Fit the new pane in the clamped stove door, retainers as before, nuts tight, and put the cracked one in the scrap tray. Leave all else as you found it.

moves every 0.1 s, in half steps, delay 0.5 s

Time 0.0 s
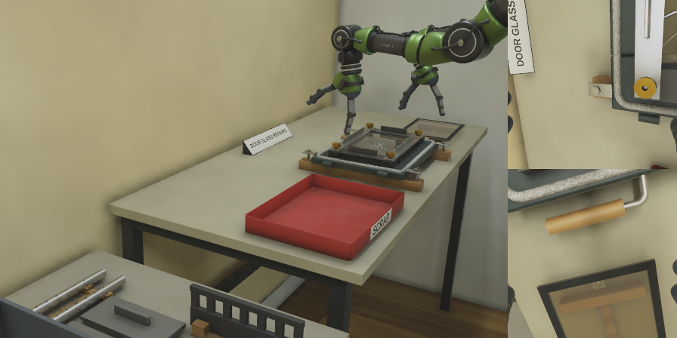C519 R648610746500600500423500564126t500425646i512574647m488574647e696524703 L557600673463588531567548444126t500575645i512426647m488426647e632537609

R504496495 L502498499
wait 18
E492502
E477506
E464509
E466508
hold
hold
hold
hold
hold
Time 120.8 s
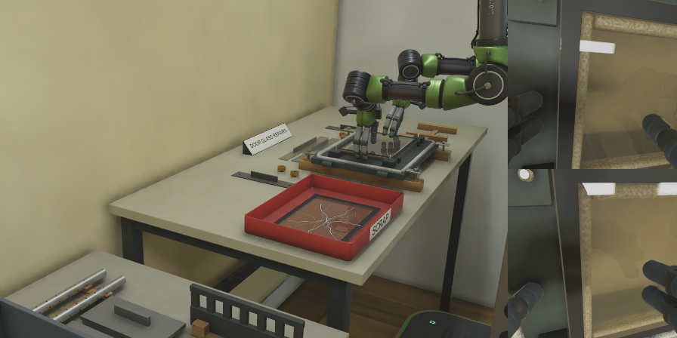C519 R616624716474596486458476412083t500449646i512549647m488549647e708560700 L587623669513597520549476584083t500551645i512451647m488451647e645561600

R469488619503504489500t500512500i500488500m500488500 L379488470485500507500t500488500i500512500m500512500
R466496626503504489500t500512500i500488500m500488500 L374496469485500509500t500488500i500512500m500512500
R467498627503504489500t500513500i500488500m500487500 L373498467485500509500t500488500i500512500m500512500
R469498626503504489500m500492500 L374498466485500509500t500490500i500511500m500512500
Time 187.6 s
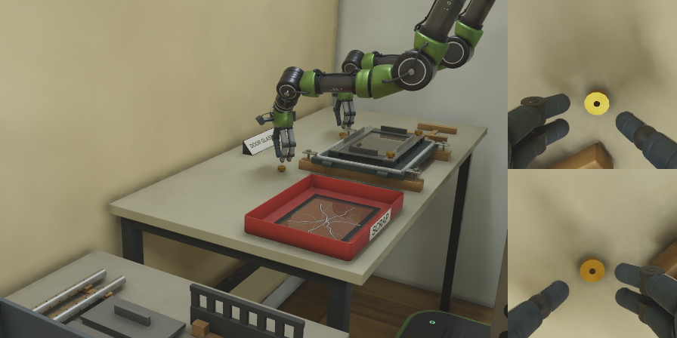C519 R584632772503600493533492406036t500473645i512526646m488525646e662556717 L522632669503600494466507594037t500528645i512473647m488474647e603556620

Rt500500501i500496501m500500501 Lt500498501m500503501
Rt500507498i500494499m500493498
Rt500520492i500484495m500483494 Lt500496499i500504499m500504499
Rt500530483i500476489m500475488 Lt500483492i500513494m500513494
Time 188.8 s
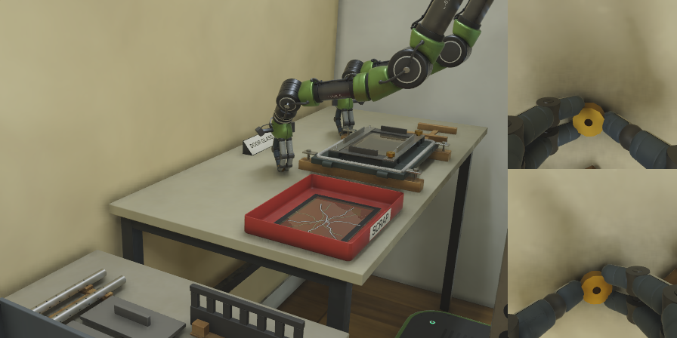C519 R584639772503600493533492406013t500485643i512516646m488516646e660556718 L522639669503600494466507594013t500515643i512485646m488484646e601555622

R543428409500454500500t500526487i500478490m500477490 L605428504500480500500
R551448394499446498500t500528484i500475488m500474488 L622448505499476498500
R553466386499442498500t500528485 L628466507499476498500
R550482390499444498500t500527485i500476488m500475488 L625480509499476498500
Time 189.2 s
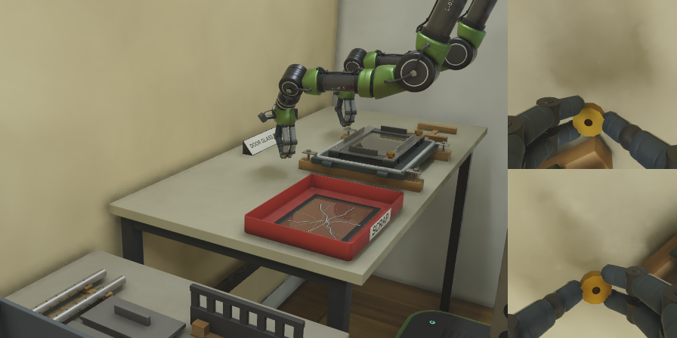C519 R585627769503600493537493408013t500485643i512516646m488515646e664557716 L524627670503600493464507593013t500515643i512485646m488485646e605557620

R544492403498450501500t500526486i500476489 L610490508500480500500
R533498426498462501500 L583496506502484499500
R522500452498474501500 L556500504502490499500
R512500474 L529502501t500474486
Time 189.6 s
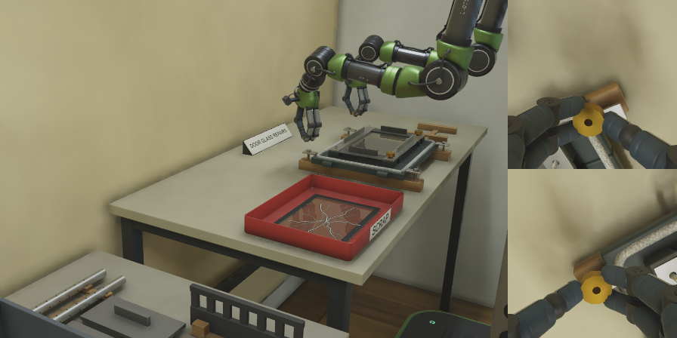C519 R592615753505600495562493422013t500486643i512516646m488515646e677561707 L543615671503600494453507588013t500515643i512485646m488485646e621561614

hold
R501500497
Rt500525487i500477489m500476489
hold
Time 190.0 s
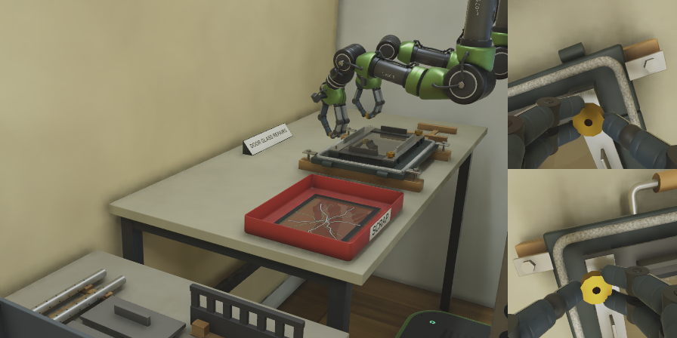C519 R600613737506600496581493442013t500485643i512516646m488515646e691562701 L561613672504600494443507582013t500515643i512485646m488485646e634562606

hold
hold
R503498498
L502498499
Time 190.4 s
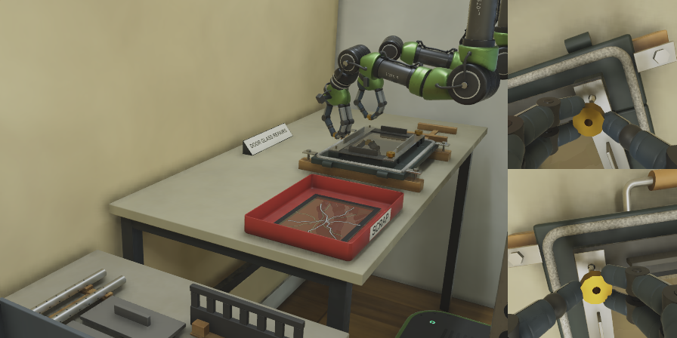C519 R600614735506600496584493445013t500485643i512516646m488515646e693562700 L563614672505600495442507581013t500515643i512485646m488485646e636562604

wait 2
R502502499 L502500499
R502506499 L502506499
R502510499 L502510499
R503510501 L501512497
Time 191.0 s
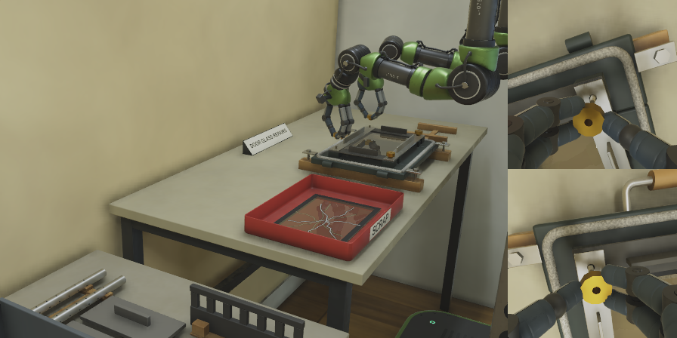C519 R601614735506600496583493445013t500485643i512516646m488515646e694562700 L563614672505600495442507581013t500515643i512485646m488485646e636562604

R503512501 L501512497
R503512501 L501514497
R500512500 L502512499t500475487m500526487
R500510500 L502510499
R500510500 L502510499
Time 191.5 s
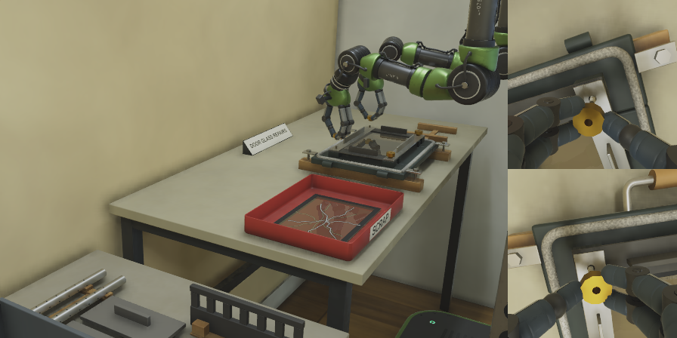C519 R600615735506600496583493445013t500485643i512516646m488515646e694562700 L563614672505600495442507581013t500515643i512485646m488485646e636562604

R502510499 L502510499
R502510499 L502510499
R502510499 L502510499
R502508499 L502508499
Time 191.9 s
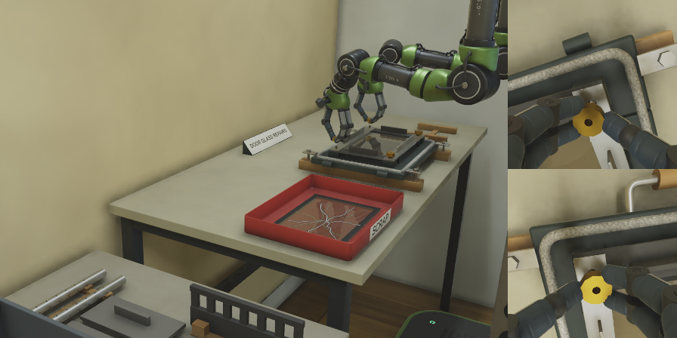C519 R601617735506600496583492445013t500485643i512516646m488515646e694562700 L563617672505600495442507581013t500515643i512485646m488485646e636562604

L502506499
hold
hold
hold
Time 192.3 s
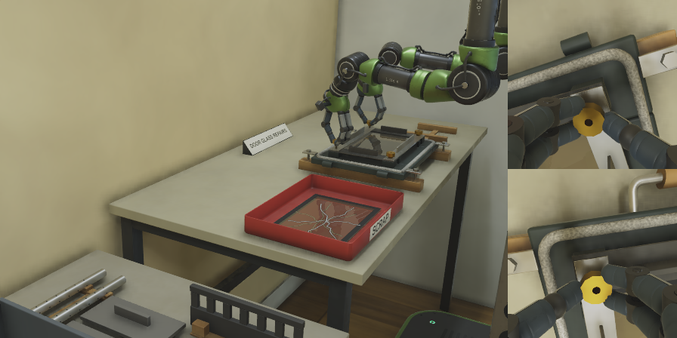C519 R600619735506600496583492445013t500485643i512516646m488515646e694562700 L563619672505600495442507581013t500515643i512485646m488485646e636562604

R503500498501544502500t500524488 L504498500501544502500
R506500499504588502500 L504498500504588502500t500475488i500524489m500524488
R506500499507622503500i500478490 L504500500508622502500
R505500497509634504500i500479490m500478489 L503500498510632501500
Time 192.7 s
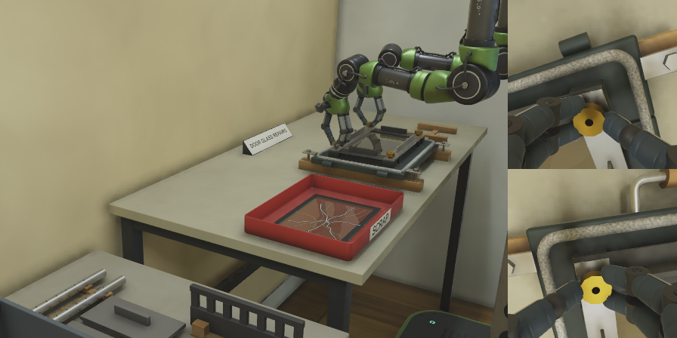C519 R600620735506600496583492445013t500485643i512515645m488515646e693562700 L563620672505600495442507581013t500515643i512486645m488485645e636562604

R505500497511638503500i500480491 L503500498512636500500i500522489m500523489
R505500497510634501500t500521490i500484493m500483492 L503498498511632498500t500479491i500518492m500518492
R504496495496598500500t500508497i500494498m500493498 L501494497497596502500t500492497i500507498m500507498
R503490493480552502500t500499500i500501500m500501500 L498490497483552510500t500501500i500499500m500499500
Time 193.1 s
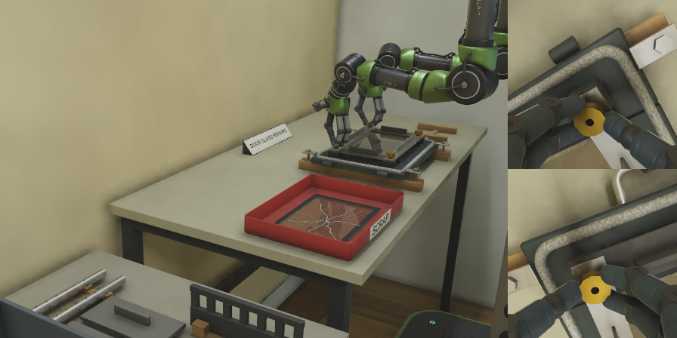C519 R601620735505600495563493423013t500484644i512515645m488514646e693562700 L563620672503600494470507595013t500516644i512486645m488486645e635562605

R502486492466518506500t500499500i500503501m500503501 L498484497472518519500t500501499i500498500m500498500
R505482490461504509500t500499499i500504500m500504500 L499480491468504524500t500502499i500496500m500496500
R526486473469496507500t500499499i500505500m500505500 L512484469475494520500t500501499i500495500m500496500
R544490452483490503500t500497499i500507500m500508500 L524492443486488511500t500504500i500492501m500493501
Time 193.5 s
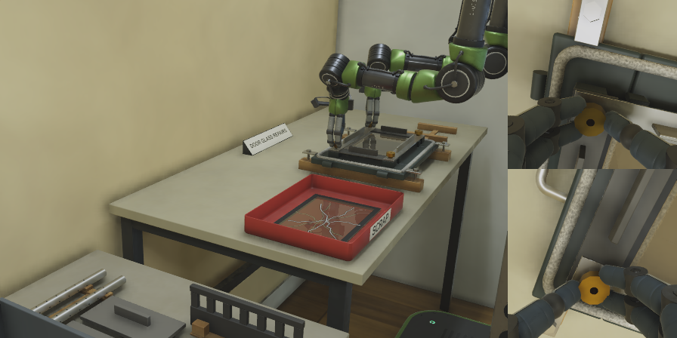C519 R601620735500600498488498401013t500483644i512514645m488514645e685562702 L563620672499600499547501588013t500517644i512486645m488486645e629562609

R529496440494486501500t500498500i500507501m500507501 L506498433495484503500t500503500i500493501m500493501
R493496441498484501500t500498500m500506501 L474500446498484501500t500502501i500494501
R448498468500484500500t500499501 L441500487500484500500t500501501
R420500504500484500500i500502501 L427500530500484500500m500498500
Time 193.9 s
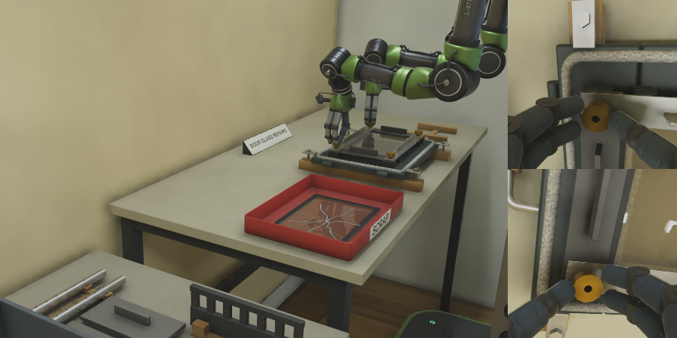C519 R601618734495598480475479405023t500476645i512517645m488516646e682562703 L563618671488598484558520579022t500523645i512484645m488483645e627562611

R433502543500484500500 L451500565500484500500
R464502568498484501500 L489502579498482501500
R516502553498486501500 L532500546498482501500
R555496518498486501500 L558496500501484502500
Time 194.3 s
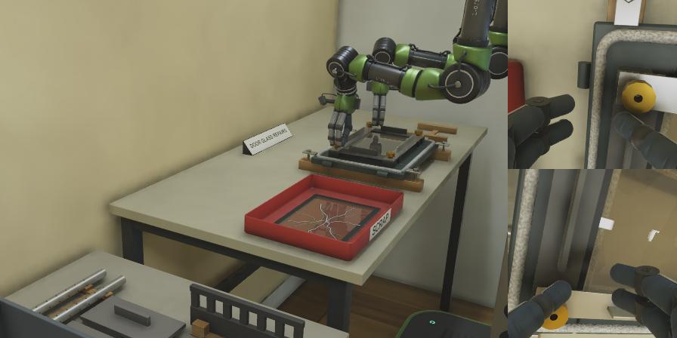C519 R604617725496597475483475405033t500474645i512523646m488524646e688562702 L563617661487597479550525583033t500527645i512477646m488477646e631562608

R582496485501484502500 L573494458501484502500
R584494468503484501500 L570496441501484502500
R554500453502484499500 L534500440500484500500t500497499
R506500447500484500500t500505499 L488502449500484500500t500495499
